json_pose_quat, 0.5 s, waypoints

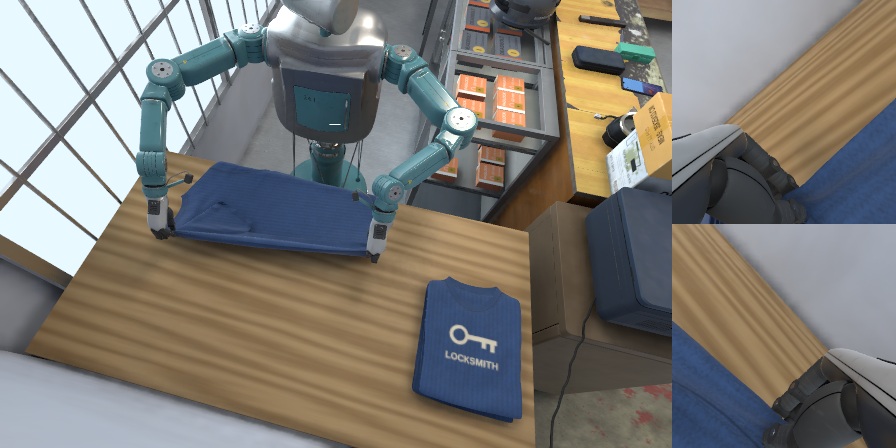R 692 -363 83, 1 0 -100, 100 7 1, 1, tips 14 35 125, 22 51 126, 3 51 128. L 650 246 83, 0 0 -100, -100 -7 0, 0, tips 15 -35 125, 22 -50 126, 6 -50 125. Base. Camera 1105 178 1045, -49 -5 -87, -17 98 4
{"right": {"position": [0.692, -0.363, 0.083], "rotation": [0.001, 0.683, 0.730, 0.002], "gripper": 0.001, "thumb": [0.014, 0.035, 0.125], "index": [0.022, 0.051, 0.126], "middle": [0.003, 0.051, 0.128]}, "left": {"position": [0.650, 0.246, 0.083], "rotation": [0.000, -0.731, 0.682, -0.003], "gripper": 0.000, "thumb": [0.015, -0.035, 0.125], "index": [0.022, -0.050, 0.126], "middle": [0.006, -0.050, 0.125]}, "base": [0.000, 0.000, 0.000]}

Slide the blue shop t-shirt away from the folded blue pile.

{"right": {"position": [0.693, -0.364, 0.082], "gripper": 0.000, "thumb": [0.020, 0.077, 0.103], "index": [0.018, 0.024, 0.111], "middle": [0.006, 0.034, 0.117]}, "left": {"position": [0.651, 0.247, 0.083], "rotation": [0.000, -0.731, 0.683, -0.002], "thumb": [0.020, -0.076, 0.103], "index": [0.017, -0.022, 0.109], "middle": [0.005, -0.037, 0.118]}, "base": [0.108, -0.016, 0.000]}
